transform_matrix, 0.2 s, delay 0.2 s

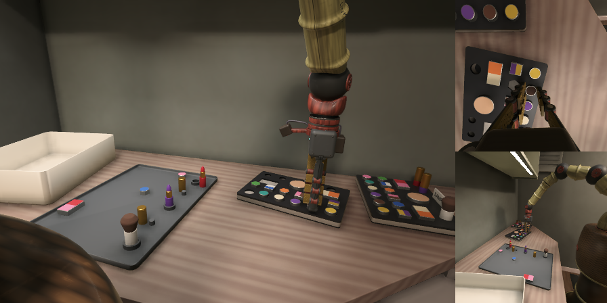R 699 -173 44, 0 0 -100, -99 -12 0, 24. Base. Camera 80 -189 350, 89 34 -31, 37 -93 2
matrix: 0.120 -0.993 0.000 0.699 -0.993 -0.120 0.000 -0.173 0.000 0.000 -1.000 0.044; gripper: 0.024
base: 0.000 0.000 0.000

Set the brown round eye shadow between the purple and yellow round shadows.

matrix: 0.120 -0.993 0.001 0.700 -0.993 -0.120 0.000 -0.174 0.000 -0.001 -1.000 0.042; gripper: 0.039
